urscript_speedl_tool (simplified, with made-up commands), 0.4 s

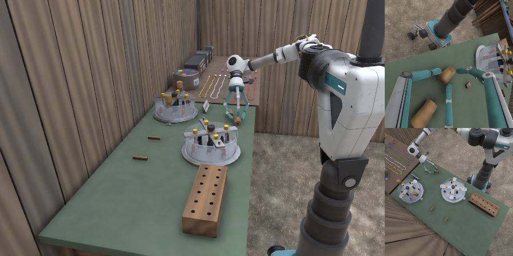R 209 588 1279, -4 73 -69, -88 -34 -32, 46, tips 0 -29 199, 25 14 200, -25 15 199. Base. Camera 625, -1 45 89, 100 2 0

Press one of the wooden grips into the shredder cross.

speedl(in_tool([-0.015, -0.008, 0.017, 0.00, 0.00, 0.00]), a=5)
rq_move(188)
set_thumb([0.000, 0.000, 0.000])
set_index([0.000, 0.000, 0.000])
set_middle([0.000, 0.000, 0.000])
set_base([0.000, 0.000, 0.000])
